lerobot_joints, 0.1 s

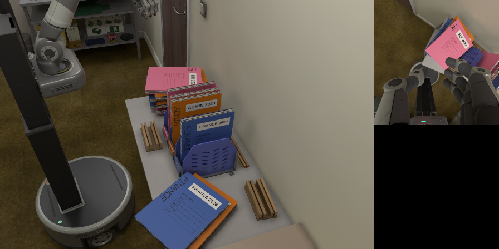R joints 14 28 53 90 -62 94 90, 584 178 509, 8 -19 -98, 28 -94 20, 36, tips 0 -31 176, 30 29 178, 0 28 178, -30 29 178. Torso joints 864. Base. Camera -14 -1356 1181, 36 65 -67, 88 -48 1
{"j1.pos": 14.3, "j2.pos": 28.0, "j3.pos": 53.4, "j4.pos": 89.5, "j5.pos": -62.4, "j6.pos": 93.5, "j7.pos": 90.4, "grip.pos": 24, "thumb_x.pos": 0.0, "thumb_y.pos": -30.7, "thumb_z.pos": 175.8, "index_x.pos": 30.3, "index_y.pos": 28.6, "index_z.pos": 177.8, "middle_x.pos": 0.0, "middle_y.pos": 28.4, "middle_z.pos": 178.2, "ring_x.pos": -30.3, "ring_y.pos": 28.6, "ring_z.pos": 178.4, "t1.pos": 863.8, "forward.pos": 0.0, "left.pos": 0.0, "turn_left.pos": 0.0}

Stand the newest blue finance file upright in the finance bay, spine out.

{"j1.pos": 23.2, "j2.pos": 21.9, "j3.pos": 56.2, "j4.pos": 97.9, "j5.pos": -58.4, "j6.pos": 88.4, "j7.pos": 88.6, "grip.pos": 24, "thumb_x.pos": 0.0, "thumb_y.pos": -31.2, "thumb_z.pos": 175.7, "index_x.pos": 30.3, "index_y.pos": 28.1, "index_z.pos": 177.7, "middle_x.pos": 0.0, "middle_y.pos": 28.4, "middle_z.pos": 178.2, "ring_x.pos": -30.3, "ring_y.pos": 28.9, "ring_z.pos": 178.3, "t1.pos": 864.5, "forward.pos": 0.0, "left.pos": 0.0, "turn_left.pos": 0.0}
